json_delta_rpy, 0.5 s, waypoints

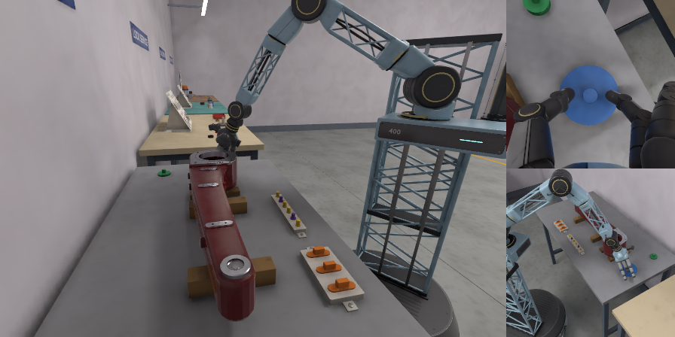R 363 -760 54, 12 -44 -89, -93 -37 5, 55, tips 0 -41 176, 30 123 159, 0 38 178, -30 122 160. Camera 1149 125 441, -72 -60 -34, -64 76 1

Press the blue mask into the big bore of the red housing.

{"arm": {"position": {"x": -0.9, "y": 0.8, "z": -8.8}, "grip": 0.24, "thumb": {"thumb_x": 0.0, "thumb_y": 10.5, "thumb_z": 0.1}, "index": {"index_x": 0.0, "index_y": 1.5, "index_z": -1.9}, "middle": {"middle_x": 0.0, "middle_y": -9.4, "middle_z": 0.0}, "ring": {"ring_x": 0.0, "ring_y": 3.0, "ring_z": -2.8}}}
